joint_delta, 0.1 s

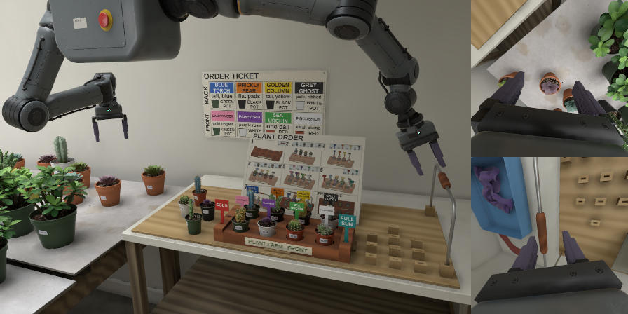R joints 55 74 -85 65 -50 -21 62, 413 -736 242, 10 -43 -90, -29 85 -44, 50. L joints -35 6 9 138 36 -107 16, 213 346 272, 0 0 -100, -82 58 0, 94. Torso joints 710. Base. Camera -712 -786 567, 82 51 -27, 52 -85 -3

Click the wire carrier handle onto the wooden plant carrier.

R504468512442495492536500 L500500500500500500499500
